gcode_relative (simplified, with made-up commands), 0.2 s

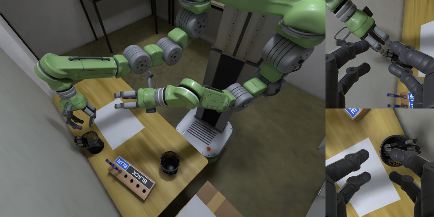R 690 -314 235, 15 19 -97, 79 -61 0, 27, tips 18 -22 147, 18 21 147, -18 22 147, -18 -22 147. L 562 -182 352, 44 -83 -34, -65 -4 -76, 27, tips 19 21 146, 18 -22 147, -18 -22 147, -18 21 146. Base. Camera 732 172 805, -43 -39 -82, -63 78 -4

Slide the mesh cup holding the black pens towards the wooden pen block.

T1 G91 G1 X0.3 Y-0.5 Z-20.3 A0.0 B0.0 C0.0 S27.3
T2 G91 G1 X-0.2 Y-0.5 Z-20.2 A0.0 B0.0 C0.0 S27.4
